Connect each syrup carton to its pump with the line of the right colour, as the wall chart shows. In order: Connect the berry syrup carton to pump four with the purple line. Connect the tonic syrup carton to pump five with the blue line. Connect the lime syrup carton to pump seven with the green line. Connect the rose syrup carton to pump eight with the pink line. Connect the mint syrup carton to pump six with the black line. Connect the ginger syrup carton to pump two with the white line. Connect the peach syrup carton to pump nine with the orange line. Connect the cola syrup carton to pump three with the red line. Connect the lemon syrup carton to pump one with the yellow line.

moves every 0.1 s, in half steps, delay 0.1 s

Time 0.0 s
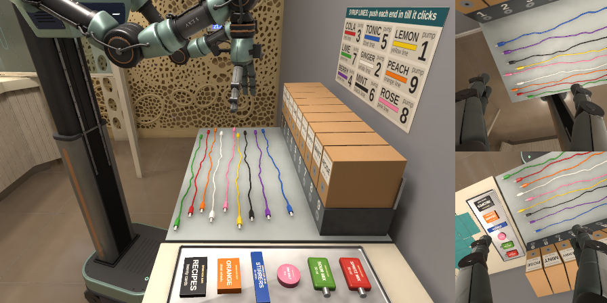C528 R509551424500600500532500595126t500425646i512574647m488574647e435518439 L518573549500600500469500405126t500575645i512426647m488426647e446540573

R496498498 L496498498
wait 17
R495500497500502500500t500501500i500499500m500499500 L498496499500502500500t500499500i500501500m500501500
R483506486499518497500t500509500i500491500m500491500 L499498493503518499500t500491500i500509500m500509500
R470514472501536494500t500512500i500488500m500488500 L502498488504534497500t500488500i500512500m500512500
R458524459500550491500t500511500i500489500m500489500 L503498481506550497500t500489500i500511500m500511500
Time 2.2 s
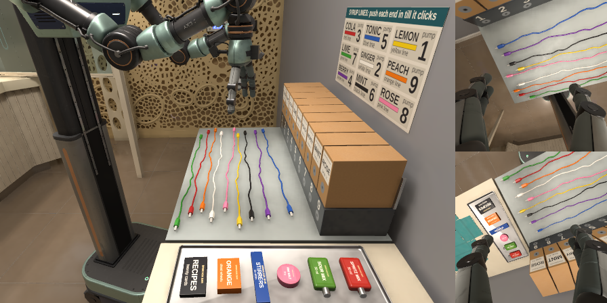C528 R507553423501600500540500592120t500431646i512568647m488568647e434520439 L518573549500600501460501408121t500570646i512432647m488432647e446540572

R452530449500560491500t500508499i500490499m500490499 L504498475507562495500t500492500i500511500m500511500
R448532445500566491500t500506500i500489500m500489500 L504498472508566493500t500493500i500511500m500511500
R447530447499568490500t500506500i500489500m500489500 L504498475508566493500t500494500i500511500m500511500
R446532448499570490500t500506500i500488500m500488500 L506500476509570496500t500494500i500511500m500511500
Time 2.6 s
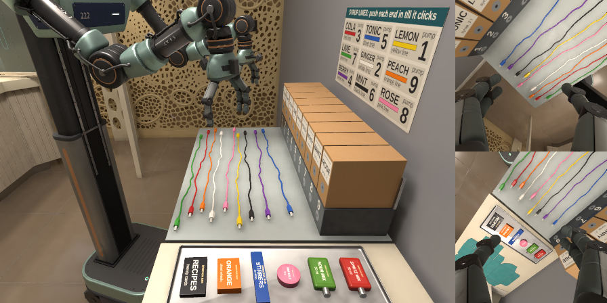C528 R497560411508600497579495561093t500442646i512552647m488552647e422533434 L520573543506600505421508439093t500557646i512447647m488447647e445543564

R446532448499570490500t500507500i500489496m500489496 L506500476509570496500t500494499i500511496m500511496
R449532447500568491500t500508499i500489491m500489491 L507500479507568495500t500493499i500511492m500511492
R449532447500568491500t500508500i500487485m500487485 L505500478507568495500t500492500i500513486m500513486
R451530448499568490500t500509497i500488488m500488488 L505498478507566495500t500491497i500512487m500512487
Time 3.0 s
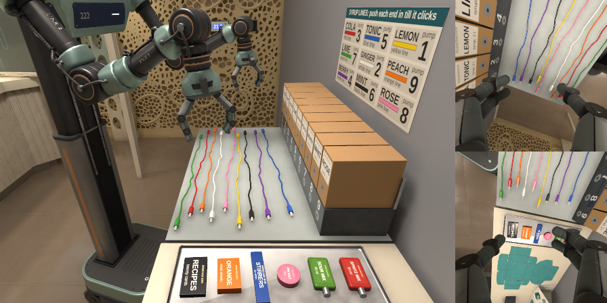C528 R487566401512599492597490520072t500450645i512539641m488539641e412540429 L522573539511599507403512480073t500551645i512461641m488461641e444544559

R450530450499566490500t500509493i500489492m500489492 L505498478507566495500t500491494i500511492m500511492
R456526458499556493500t500509490i500490497m500490497 L503500481506556497500t500491490i500510496m500510496
R465520468500546496500t500512487i500494499m500494499 L503500486506544497500t500487487i500506499m500506499
R483510482499526497500t500511490i500495500m500495500 L501500494504524497500t500489490i500505500m500505500
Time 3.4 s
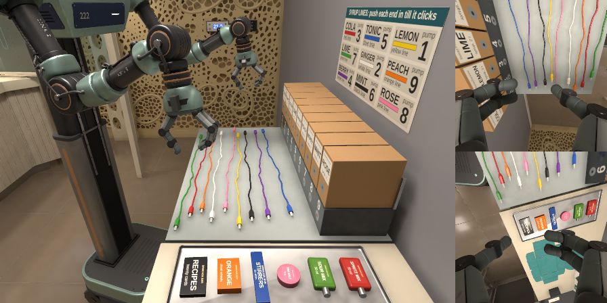C528 R478572391513598486596484476046t500462637i512525631m488525631e401545423 L523573535517598505404515524047t500538638i512474631m488474631e443545556

R494502494t500509494i500496500m500496500 Lt500492494i500505500m500505500
Rt500506498 Lt500494498
Rt500505500 L499498502t500495500
Rt500504500i500501500m500501500 L497498501500500500500t500494500i500501500m500501500
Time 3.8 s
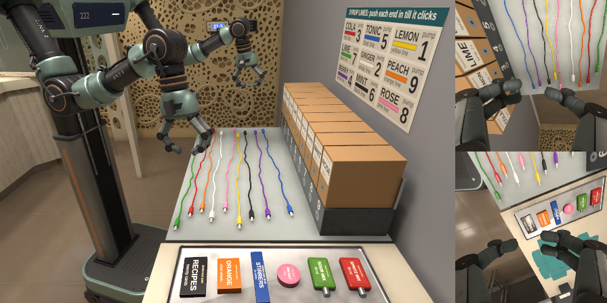C528 R477573390513598484594483469031t500473629i512521631m488521631e399545422 L523573534518598505406516531031t500527629i512479631m488479631e442545555

Rt500506499i500498499m500498499
R496498500t500503500i500499500m500499500 Lt500494498i500503499m500503499
R495498502t500503499i500497499m500497499 Lt500499500i500501500m500501500
Rt500506497i500494498m500494498 Lt500497499i500503499m500503499
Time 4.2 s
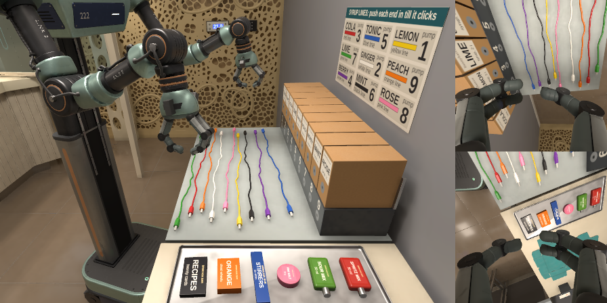C528 R476573390513598484594483469025t500478629i512520630m488520630e398545422 L523573534518598505406516531023t500521629i512481630m488481630e442545555

Rt500500501i500501500m500501500 Lt500501501i500498501m500498501
Ri500502501m500502501
Rt500497502
Li500499500m500499500 B503500504
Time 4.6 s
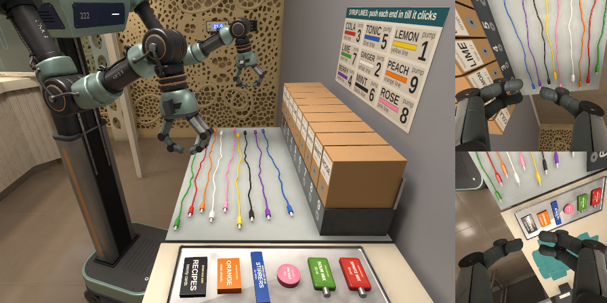C528 R476573390513598484594483469023t500479630i512519630m488519630e398546422 L523573534518598505406516531024t500521629i512480631m488480631e442545555

B510500517
R500498500 B520500535
B530500551
B536501559
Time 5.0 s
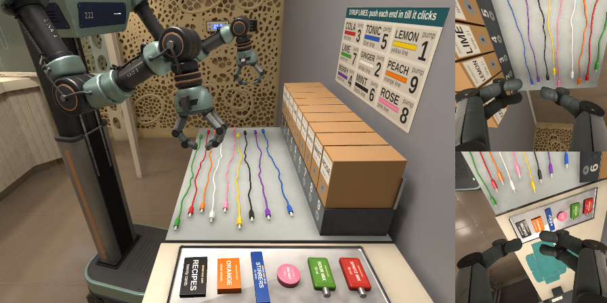C528 R488573395514598485595482476024t500478630i512520630m488520630e406545422 L525573543518598507404516524025t500522630i512480631m488480631e444545557

R506500501500500500500 B539502564
R501498503 B536501561
B530501552
B521500536
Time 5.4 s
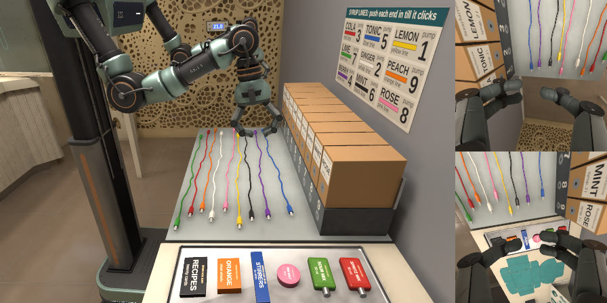C528 R526574417516598488598483495024t500478630i512520630m488520630e440546427 L533574568516598510401515505025t500522630i512480631m488480631e448545567

L487492500 B510500518
hold
hold
hold
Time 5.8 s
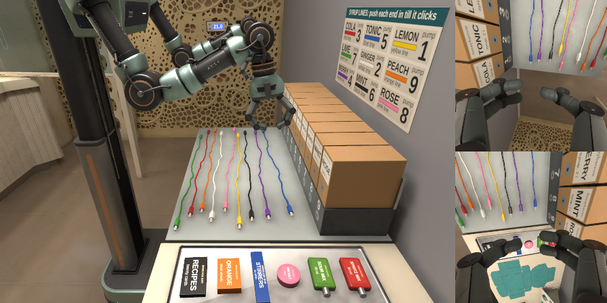C528 R528573421517598489598483498024t500478630i512520630m488520630e445546428 L531573573516598510401516502025t500522630i512480631m488480631e448545569

hold
hold
hold
hold
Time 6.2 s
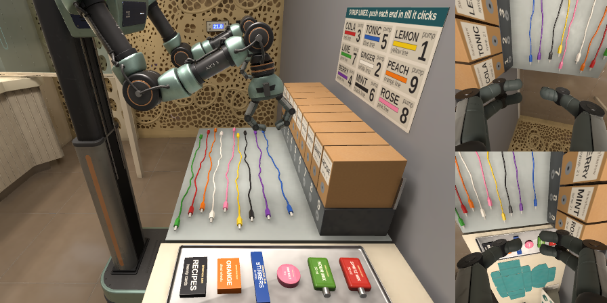C528 R530573421517598489598483498024t500478630i512520630m488520630e445546428 L533574572516598510401516502025t500522630i512480631m488480631e449545568

hold
hold
hold
R500502500 L500502500
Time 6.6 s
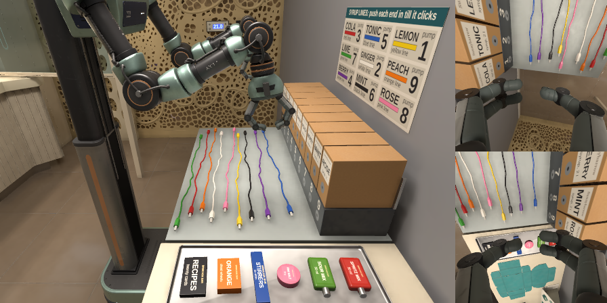C528 R529573421517598489598483498024t500478630i512520630m488520630e445546428 L532573572516598510401516502025t500522630i512480631m488480631e448545568

R500512500e504510500 L500512500e504510497
R499522502e504524502 L500522500e503524499
R497530501e504536500 L497532501e503534499
R498536499e503538499 L497536501e503540499
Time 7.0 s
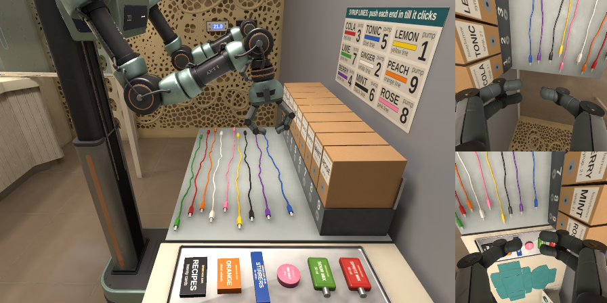C528 R529578421517598489598483498024t500478630i512520630m488520630e445550429 L532578572516598510401516502025t500522630i512480631m488480631e449549568

R496548498e500542500 L496548500e501544498
R496550500e499544502 L496550498e499544497
R497548501e501542503 L498548499e501542498
R500542500e502540501 L498540499e503540499
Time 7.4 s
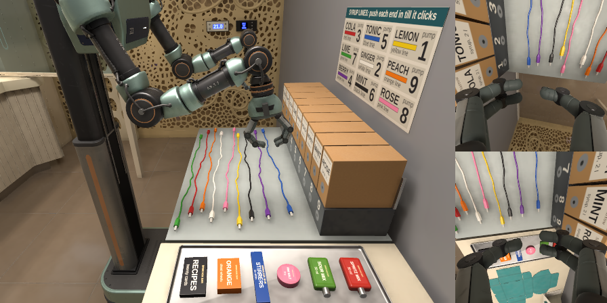C528 R529587421517598489598483498024t500478630i512520630m488520630e445557428 L532588572516598510401516502025t500522630i512480631m488480631e448557568

R498542499e502540501 L497540501e503540499
R497536501e503540499 L497536501e503540499
R497538501e504540502 L497538501e503540499
R498536499e504540500 L498536499e504540500
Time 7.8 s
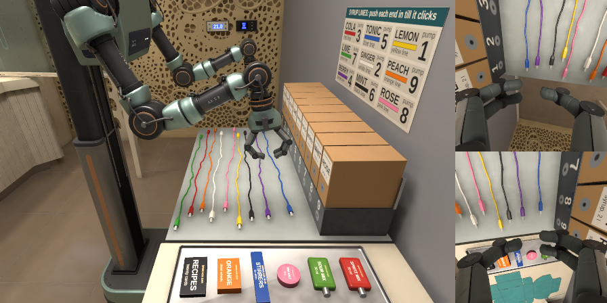C528 R529597421517598489598483498024t500478630i512520630m488520630e444568429 L532598572516598510401516502025t500522630i512480631m488480631e448568568

R498540499e503542499 L498540499e503542499
R498540499e502542501 L498542499e503542499
R497540501e504542502 L497540501e503542499
R497540501e504542502 L497540501e503542499
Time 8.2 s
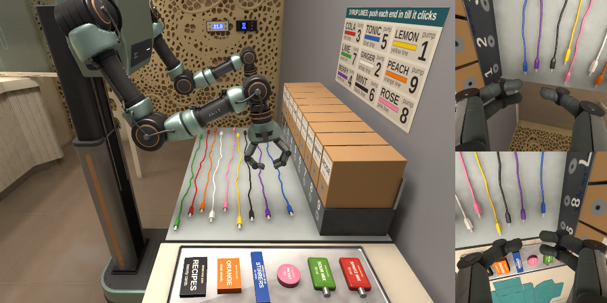C528 R529605421517598489598483498024t500478630i512520630m488520630e445575428 L532606572516598510401516502025t500522630i512480631m488480631e448575568

R497540501e502540501 L499538502e503540499
R498540499e502538501 L498540499e503538499
R498538499e503538499 L498538499e503540499
R498538499e504540500 L498538499e503540499
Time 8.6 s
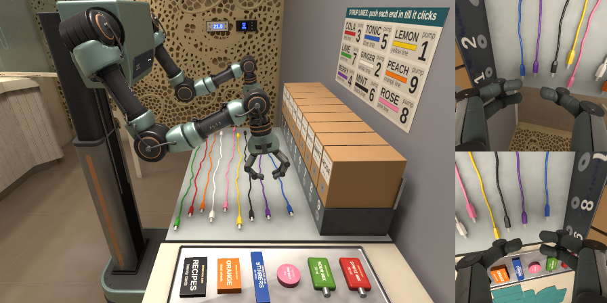C528 R529615421517598489598483498024t500478630i512520630m488520630e445586429 L532616572516598510401516502025t500522630i512480631m488480631e448586568

R497538501e504542502 L497538501e503542499
R497542501e502542501 L497542501e503542499
R498540499e502540501 L497540501e503540499
R498536499e504540500 L498536499e503540499
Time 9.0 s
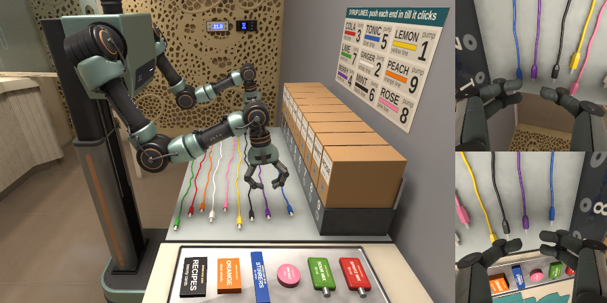C528 R529623421517598489598483498024t500478630i512520630m488520630e445593429 L532624572516598510401516502025t500522630i512480631m488480631e448593568

R498528499e507540499 L498528499e507540499
R497518501e506528501 L498518499e507528499
Re504512500 Le504512500
hold
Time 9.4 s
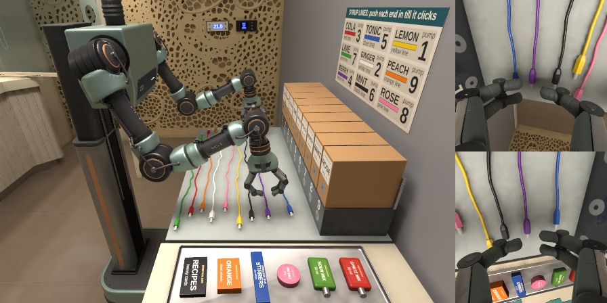C528 R529629421517598489598483498024t500478630i512520630m488520630e445601428 L532629572516598510401516502025t500522630i512480631m488480631e449601568

R498500499
hold
hold
R501526498500500516500 L503528504500500504500t500497500i500503500m500503500
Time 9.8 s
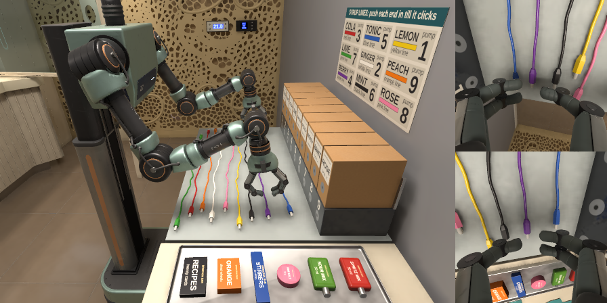C528 R529629421517598489598483498024t500478630i512520630m488520630e445601428 L532629572516598510401516502025t500522630i512480631m488480631e449601568

R505554496502502530500 L507554508501502512500t500498499i500501499m500501499
R507568495500502534500 L509568509500502513500t500496498i500503499m500503499
R505566496501502528500 L509564509500502509500t500500499i500501500m500501500
R497548496500502516500 L502548505500500504500t500498499i500502499m500502499
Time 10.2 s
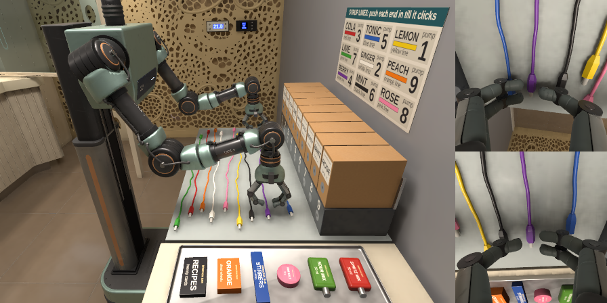C528 R530642420495599490600505497024t500478630i512520630m488520630e454597430 L534642574508599510400508503019t500518628i512482630m488482630e451600568

R495530497 L498530504t500496499i500504499m500504499
R496512498 L496512503t500501501i500501500m500501500
Lt500499500i500502500m500502500
R498500499 L497502501t500497499i500503499m500503499
